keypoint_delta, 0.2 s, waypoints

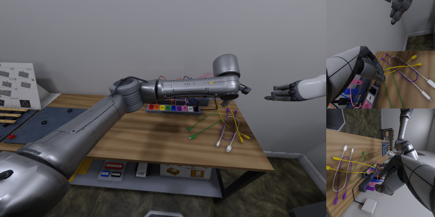R 448 293 390, -20 67 71, -96 0 -27, 13, tips 15 30 134, 16 72 135, 7 47 81, -11 43 72. L 300 375 439, 0 100 1, -77 0 -64, 0, tips 19 -46 124, 19 -58 124, 7 -48 70, -11 -45 61. Base. Head 4 42. Camera 555, 0 67 74, 100 0 0

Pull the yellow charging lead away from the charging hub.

R500500500500501500500500500t500500500i500500501m500500500r500500499 L500481500500500500501500500t501491496i501506496m500500500r500500501 E500500
